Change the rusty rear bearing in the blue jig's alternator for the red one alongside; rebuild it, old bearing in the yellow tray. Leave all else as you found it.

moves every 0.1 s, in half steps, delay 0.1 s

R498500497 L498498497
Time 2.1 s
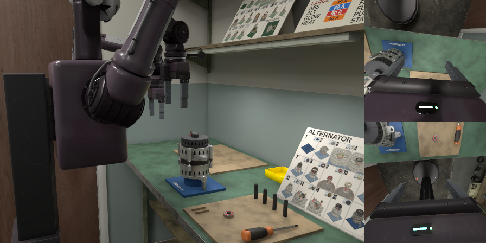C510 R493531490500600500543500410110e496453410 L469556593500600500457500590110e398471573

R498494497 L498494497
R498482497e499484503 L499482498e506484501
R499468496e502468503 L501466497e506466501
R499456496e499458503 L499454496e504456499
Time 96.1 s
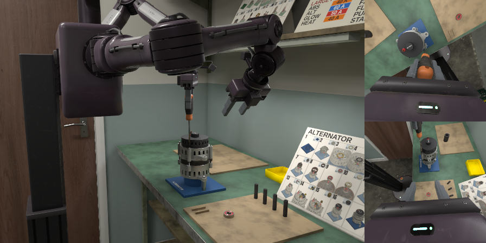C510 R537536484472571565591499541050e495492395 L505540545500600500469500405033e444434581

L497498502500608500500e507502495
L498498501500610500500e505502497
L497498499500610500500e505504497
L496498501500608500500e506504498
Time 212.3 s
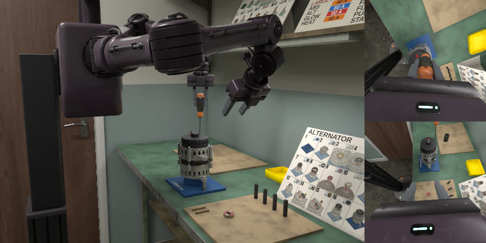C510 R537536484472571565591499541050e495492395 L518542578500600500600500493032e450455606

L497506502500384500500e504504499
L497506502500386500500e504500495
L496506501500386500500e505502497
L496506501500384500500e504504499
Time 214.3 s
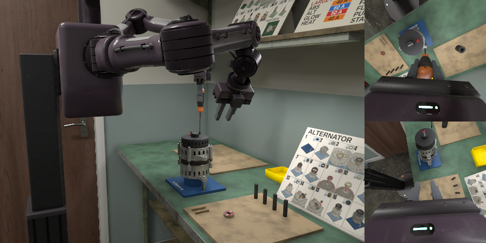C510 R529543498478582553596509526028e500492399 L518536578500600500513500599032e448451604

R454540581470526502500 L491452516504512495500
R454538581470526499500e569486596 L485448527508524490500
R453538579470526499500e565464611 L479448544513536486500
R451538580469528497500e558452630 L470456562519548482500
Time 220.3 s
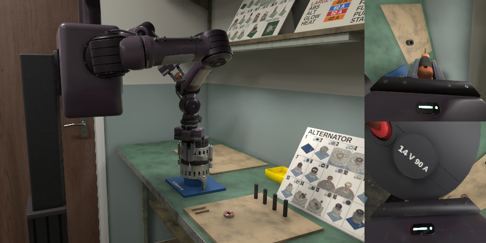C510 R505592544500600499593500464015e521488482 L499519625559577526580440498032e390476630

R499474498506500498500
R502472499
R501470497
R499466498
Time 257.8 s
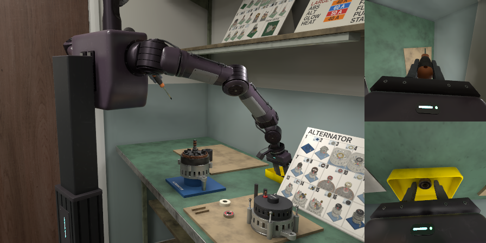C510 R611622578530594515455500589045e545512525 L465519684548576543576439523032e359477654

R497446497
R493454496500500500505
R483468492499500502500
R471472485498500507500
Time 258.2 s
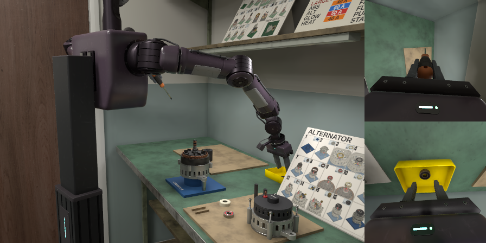C510 R611612578530594516455500589045e547504520 L465519684548576544576439523032e359477654

R459466480496500509500
R447456475493500512500
R434448471492500515500
R429442468492502517500e501456466
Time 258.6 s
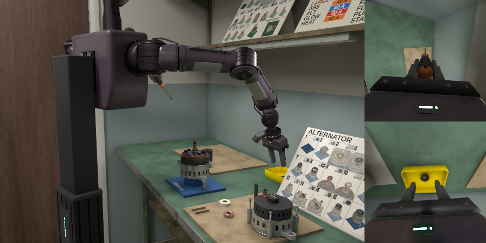C510 R603605574524596513455500589050e549497513 L465519684548576543576439523032e359477654

R426440467492502517500
R426440467490500517500
R426442467491500519500
R431446469492502517500
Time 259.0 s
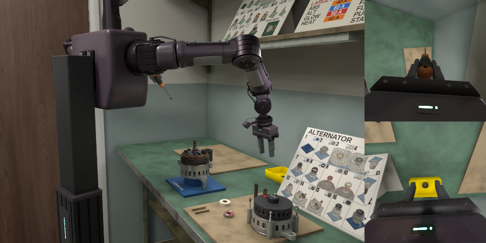C510 R587592567513599507455500589050e549488503 L465519684548576544576439523032e359477654

R441454473492502515500
R452462478493500512500
R465472485496500509500
R478482489
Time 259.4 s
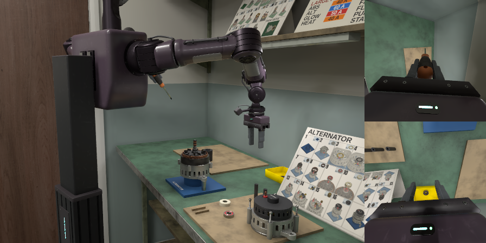C510 R574582562502600501456500590050e547484497 L465519684548576544576439523032e359477654

R490492494499500502500
hold
hold
hold
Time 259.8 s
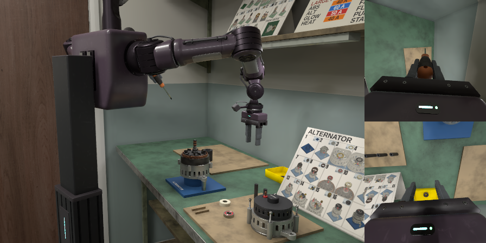C510 R572579561500600501456499590050e547483495 L465519684548576544576439523032e359477654

hold
B499500499
B494495491
B484486475
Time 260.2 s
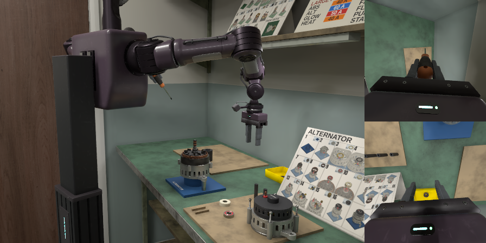C510 R572579560500600500456500590050e547483495 L465519684548576543576439523032e359477654

B473477458
B464471445
B458467438
B457466436
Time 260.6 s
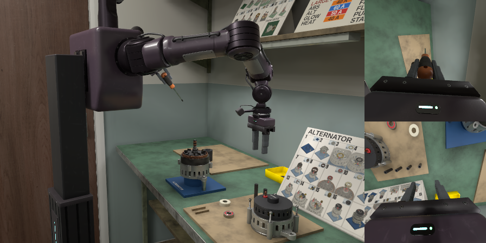C510 R571580523500600500469500595050e539483467 L482519660554576536578439512032e371477647

B460468441
R495498512 B467474450
B476481464
B488490481
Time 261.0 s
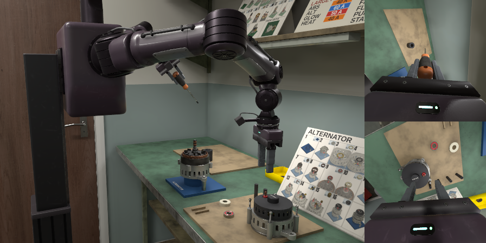C510 R562580476500600501485499599050e521483426 L498518626559576528579439499032e387477633

hold
hold
hold
hold
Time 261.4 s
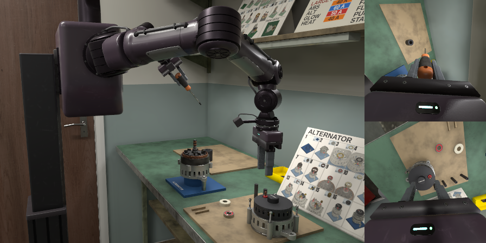C510 R561580474500600500487500599050e517483420 L500519625559577526579439498032e390477630

hold
hold
hold
hold
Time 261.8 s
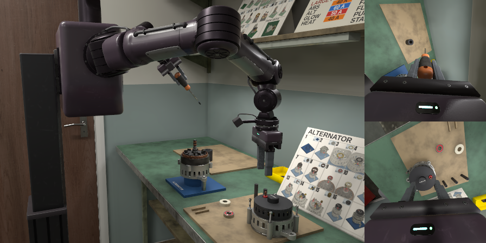C510 R561579473500600501487499599050e516483419 L499518624559576526579439497032e389477630

hold
R497500502
R488506503
R480516506
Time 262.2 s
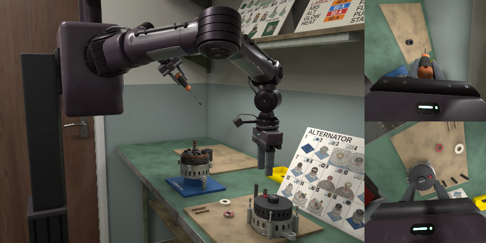C510 R561580474500600500487500599050e517483419 L500519624559576526579439498032e390477630

R472528512
R463540520
R454550529
R448558533
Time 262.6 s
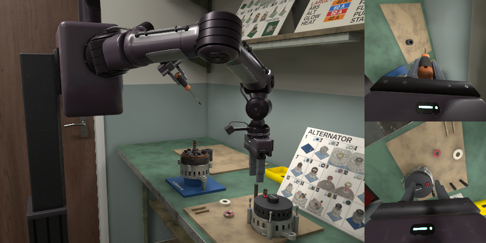C510 R554587477500600500487500599050e517486420 L499518624559576526579439497032e390477630

R443562534
R445562533500500500500
R452552528
R460542523500500500500
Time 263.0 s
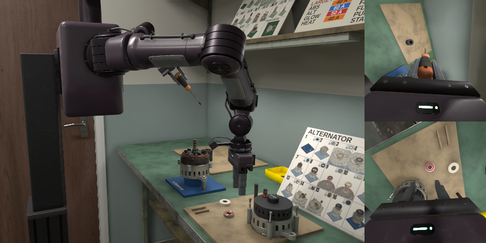C510 R543601485500600500487500599050e520492424 L499519624559576526579439498032e390477630

R470532516e510514525
R478522510e509506523
R487510506e505506514
hold
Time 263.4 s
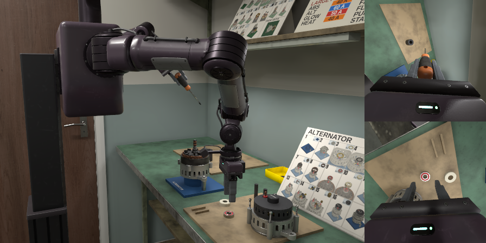C510 R537607489500600500487500599050e522495429 L499519624559576526579439498032e390477630

hold
hold
hold
hold
R501500497
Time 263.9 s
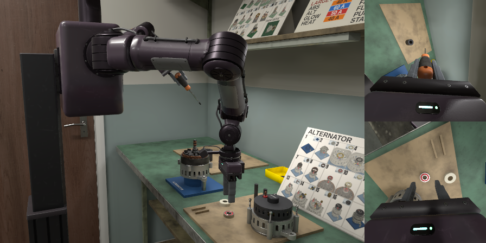C510 R537608489500600500487500599050e522496429 L499519624559576526579439498032e390477630

hold
hold
hold
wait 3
R498512497500502500500
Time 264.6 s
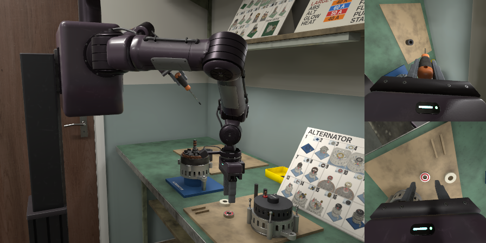C510 R537608488500600500487500599050e522496429 L499519624559576526579439498032e390477630

R498526497500504500500
R499536498500506500500
R499542498500508500500
R499544498500508500500
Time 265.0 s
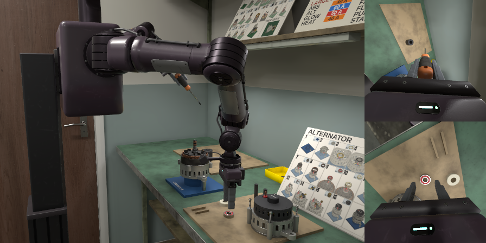C510 R537614488500600500491500600050e522498431 L499519624559576526579439498032e390477630

R498542497500506500500
R499532498
R499520498502502499500
R499508498
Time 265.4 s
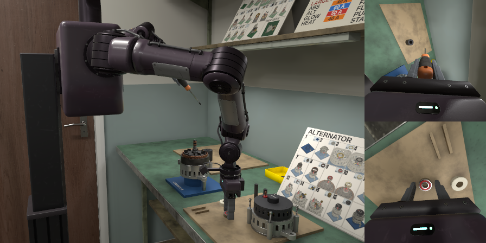C510 R537622488499600500494500600050e522504434 L499519624559576526579439498032e390477630

hold
hold
R498500497500500500460
R499500498500500500460
R499500498500500500460
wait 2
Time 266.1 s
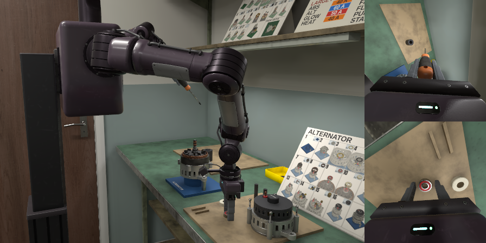C510 R537623488500600500495500600050e522504434 L499519624559576526579439498032e390477630

R498500497498500501461
hold
R499500498500500500500
hold
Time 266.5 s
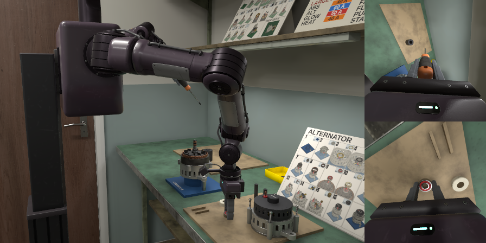C510 R537623488500600500495500600033e522504434 L499519624559576526579439498032e390477630

hold
R499490498
R499480498
R498468501
R496456505
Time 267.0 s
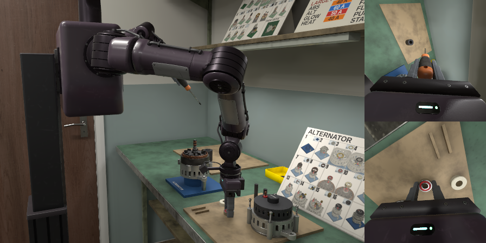C510 R537620488500600500495500600033e522503433 L500519624559576526579439498032e390477630

R493442512e504470502
R490434521
R485434535
R481434547
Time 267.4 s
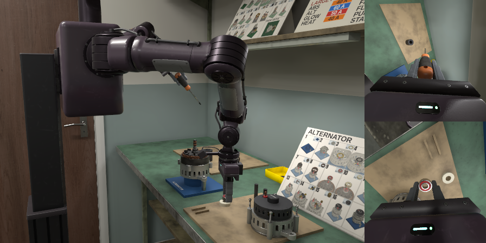C510 R536608492500600500495500600033e522497432 L499519624559576526579439498032e390477630

R479436561
R474440569
R472442575
R469444579e511474570
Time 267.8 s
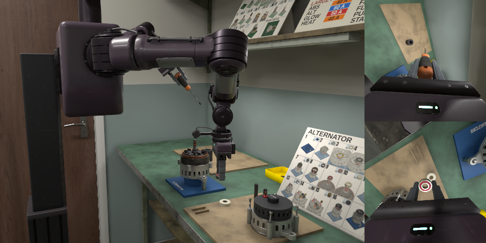C510 R532596504500600500495500600033e525492438 L499519624559576526579439498032e390477630

R469444582
R469444582e503466578
R470444581e496456583
R469444579e488448586
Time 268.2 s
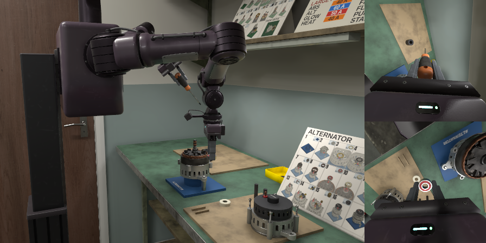C510 R524582525500600500495500600033e526486454 L499519624559576526579439498032e390477630

R469446579e483454582
R469448579e480466577
R469448582e470460581
R470452581e466466581
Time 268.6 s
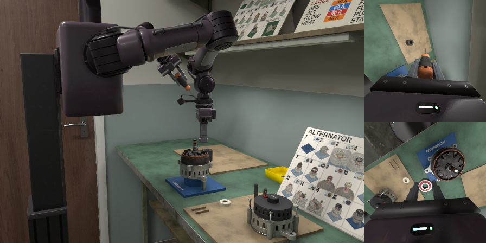C510 R519572541500600500495500600033e523476471 L499519624559576526579439498032e390477630

R474460571e468480570
R477470559e469482558
R483478543e470478548
R488484528e476486536
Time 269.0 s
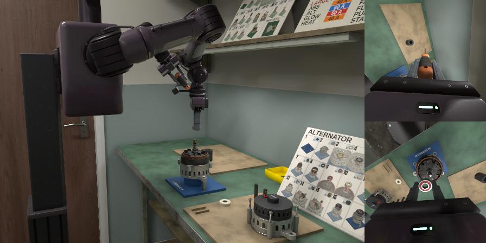C510 R513563557500600499495501600033e516470486 L499519625559576526579439498032e390477630

R492492513502500499500
hold
hold
hold
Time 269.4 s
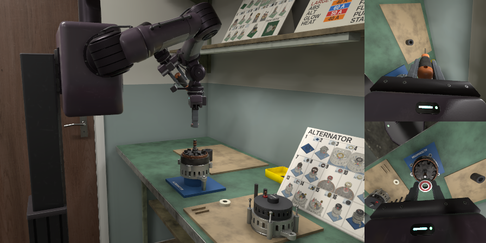C510 R511561562500600500495500600033e513468490 L499519624559576526579439498032e390477630

hold
hold
hold
hold
hold
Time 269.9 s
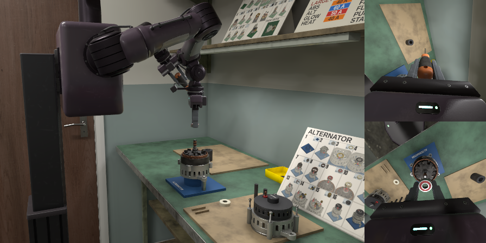C510 R511561562500600500495500600033e513468490 L499519624559576526579439498032e390477630

hold
R499498496
hold
R499498496
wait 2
R499510496
R499522496
R498530497
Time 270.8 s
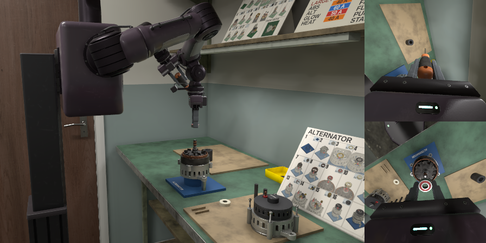C510 R512562561500600500495500600033e513468490 L499519624559576526579439498032e390477630

R499534498
R499536498
R498534497
R498526497
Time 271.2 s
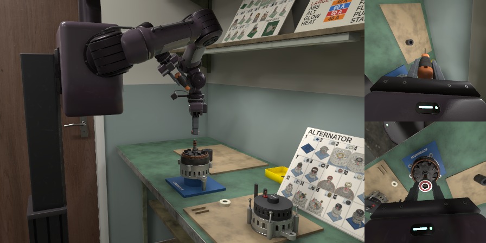C510 R512570562500600500495500600033e514472492 L499519624559576526579439498032e390477630

R498516497
hold
R499500496
hold
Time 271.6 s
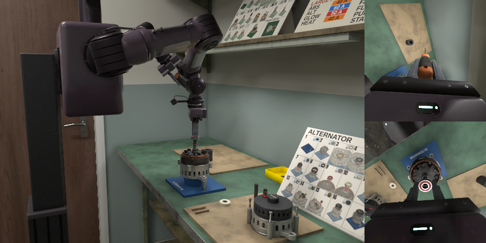C510 R512574562500600500495500600033e514475492 L499519624559576526579439498032e390477630

hold
R499500496
R498504497
R498508497
R498510497
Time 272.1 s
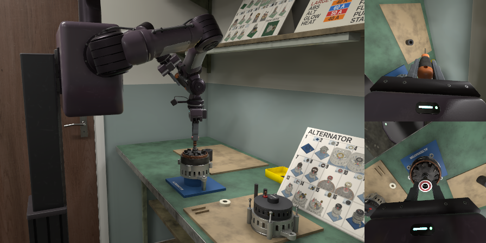C510 R512575562500600500495500600033e514475492 L499519624559576526579439498032e390477630

R501510497
R501510497
R498510497
R498510497
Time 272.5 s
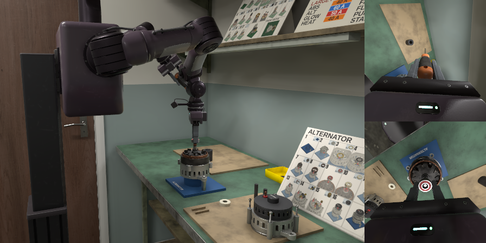C510 R512578562500600500495500600033e514477493 L499519624559576526579439498032e390477630

R498508497
R498508497
R498510497
R498510497
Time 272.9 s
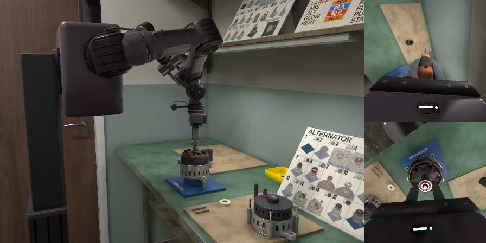C510 R512580562500600500495500600033e515478493 L499519624559576526579439498032e390477630

R498508497
R499508496
R499510496
R499510496
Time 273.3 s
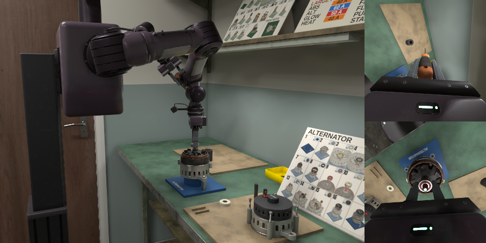C510 R512582562500600500495500600033e515480494 L499519624559576526579439498032e390477630

R499510498
R499510498
hold
R499498496
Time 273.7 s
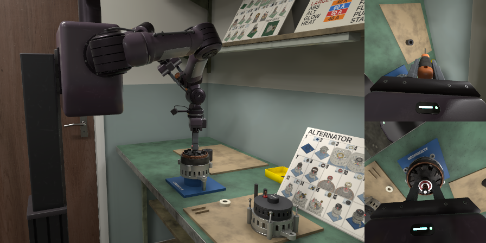C510 R512584562500600500495500600033e514481495 L499519624559576526579439498032e390477630

hold
hold
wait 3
R499498496500500500510
R499498496500500500509
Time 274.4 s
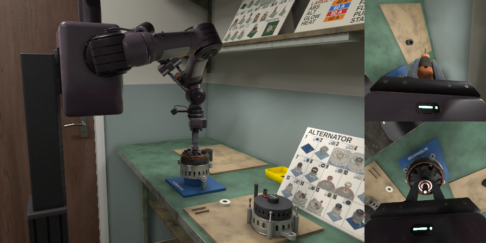C510 R512584561500600500495500600033e515481494 L499519624559576526579439498032e390477630

hold
hold
hold
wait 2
R498494497
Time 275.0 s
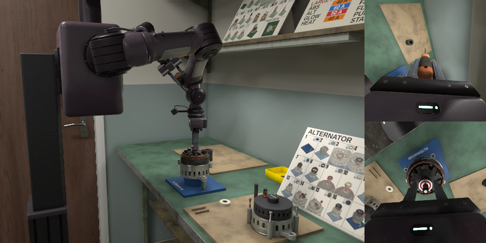C510 R512584561500600500495500600042e515481494 L499519624559576526579439498032e390477630

R498490497
R498488497
R498488497
R499486496
